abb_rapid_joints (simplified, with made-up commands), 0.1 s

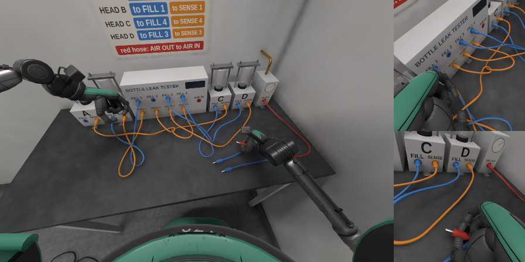R joints -8 35 -14 130 8 -69 68, 423 -191 864, 17 33 -93, 89 -45 0, 2, tips 18 35 105, 19 57 108, 6 45 61, -10 43 55, -22 43 50. L joints 99 81 -99 111 101 -56 14, 443 270 1004, -27 -24 -93, -92 34 18, 14, tips 17 -27 106, 17 -67 107, 7 -44 74, -10 -40 66, -21 -39 60. Torso joints 301. Base. Head 0 47. Camera 109 0 1350, 63 0 -78, 0 -100 0
T_ROB_R: MoveAbsJ [-7.6,34.9,-14.0,130.0,7.7,-69.4,68.0], v10, fine, tool0;
T_ROB_R: g_MoveTo 1.7;
T_ROB_R: Set_thumb [18.2,34.7,105.4];
T_ROB_R: Set_index [18.6,57.5,108.0];
T_ROB_R: Set_middle [6.4,45.4,61.4];
T_ROB_R: Set_ring [-10.4,43.2,55.0];
T_ROB_R: Set_little [-22.4,42.6,50.1];
T_ROB_L: MoveAbsJ [98.6,80.9,-98.7,111.2,100.9,-56.3,13.8], v10, fine, tool0;
T_ROB_L: g_MoveTo 13.6;
T_ROB_L: Set_thumb [17.2,-26.7,106.3];
T_ROB_L: Set_index [17.3,-67.0,107.4];
T_ROB_L: Set_middle [6.6,-43.6,74.4];
T_ROB_L: Set_ring [-9.5,-40.4,66.0];
T_ROB_L: Set_little [-20.9,-38.8,59.5];
Set_torso [300.7];
Set_base [0.0,0.0,0.0];
Set_head [0.1,47.0];

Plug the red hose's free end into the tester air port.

T_ROB_R: MoveAbsJ [-8.1,35.9,-12.4,131.8,9.4,-70.8,67.7], v80, fine, tool0;
T_ROB_R: g_MoveTo 0.0;
T_ROB_R: Set_thumb [19.1,43.9,100.4];
T_ROB_R: Set_index [20.6,46.8,102.2];
T_ROB_R: Set_middle [6.4,46.1,60.6];
T_ROB_R: Set_ring [-10.7,43.5,54.5];
T_ROB_R: Set_little [-22.2,41.7,50.2];
T_ROB_L: g_MoveTo 14.0;
T_ROB_L: Set_index [17.3,-67.2,107.4];
T_ROB_L: Set_middle [6.6,-43.6,74.5];
T_ROB_L: Set_ring [-9.6,-40.5,65.7];
T_ROB_L: Set_little [-21.5,-38.9,59.5];
Set_base [-0.2,0.0,0.0];
